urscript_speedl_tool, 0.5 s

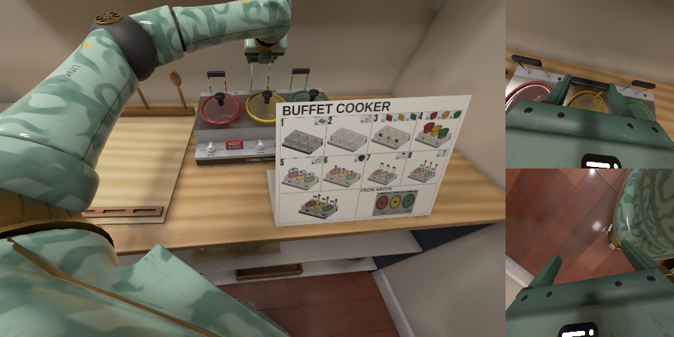R 276 902 -245, -13 97 -22, -87 0 49, 110. L 27 218 645, -7 65 76, 100 2 7, 65. Base. Head 30 50. Camera 1309, 0 77 64, 100 0 0

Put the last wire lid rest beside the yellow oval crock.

speedl(in_tool([0.000, 0.000, 0.000, 0.00, 0.00, 0.00]), a=5) # right
rq_move(0) # right
speedl(in_tool([0.032, 0.002, 0.070, -0.01, -0.03, -0.02]), a=5) # left
rq_move(118) # left
set_base([0.000, 0.000, 0.000])
set_head([0.00, 0.00])
